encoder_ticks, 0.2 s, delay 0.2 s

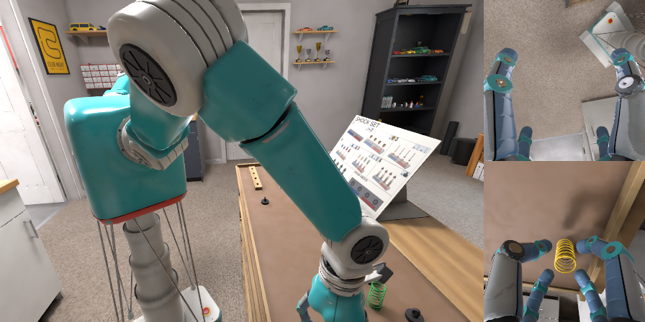R joints 32 128 -88 109 -58 37 -52, 148 -657 913, -1 0 -100, -90 -43 1, 42, tips 0 -28 123, 28 0 123, 0 27 123, -27 0 123. L joints 96 86 -65 114 -63 103 -37, 368 328 1179, -1 0 -100, 0 -100 0, 126, tips 0 73 123, 73 0 123, 0 -73 123, -73 0 123. Torso joints 471. Base. Camera -101 -763 1327, 55 74 -37, 79 -61 -4
2407,3501,1044,3287,1390,2470,1453,42,0,-28,123,28,0,123,0,27,123,-27,0,123,3146,3023,1306,3340,1331,3222,1631,126,0,73,123,73,0,123,0,-73,123,-73,0,123,471,0,0,2048

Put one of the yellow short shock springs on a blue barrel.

2404,3494,1041,3284,1388,2463,1455,40,0,-26,123,26,0,123,0,25,123,-25,0,123,3146,3023,1306,3340,1331,3222,1631,126,0,73,123,73,0,123,0,-73,123,-73,0,123,471,0,0,2048
